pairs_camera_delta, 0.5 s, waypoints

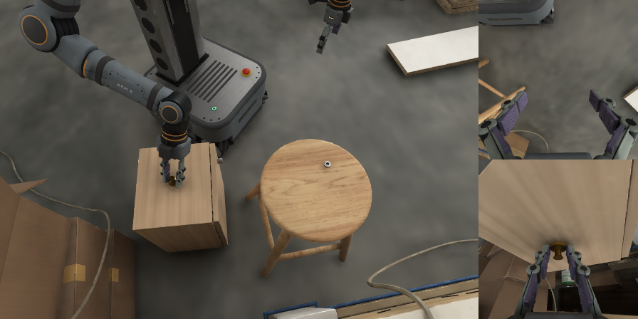R -194 55 809, -17 79 59, 91 36 -21, 30. L 309 -409 976, 3 46 89, 57 -74 36, 106. Camera 1141, -3 -46 -89

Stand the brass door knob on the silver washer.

R: position x=-1 y=-4 z=-8 rotation rx=+0.1 ry=+0.0 rz=+0.0 grip=+20 | L: position x=+0 y=+0 z=+0 rotation rx=-0.1 ry=+0.0 rz=+0.0
